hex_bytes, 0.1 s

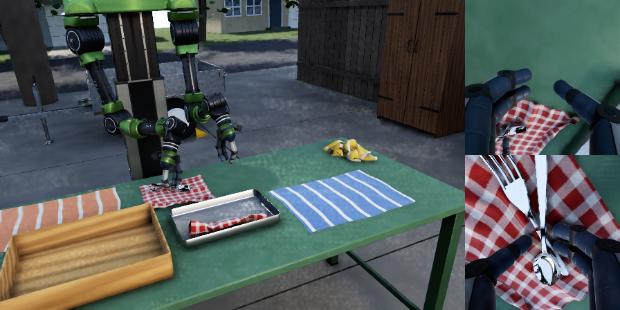R -276 651 1268, 0 100 0, 38 1 93, 23, tips 0 -21 145, 12 20 147, -12 19 147. L -48 570 1328, 0 100 0, 61 0 -79, 26, tips 0 22 145, 12 -21 146, -12 -21 147. Base. Camera 673, -2 39 92, 100 5 0

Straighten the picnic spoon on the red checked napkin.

800800800800800800E23800800800800800800800800800800800800800800800CA7800800800800800800800800800800800800
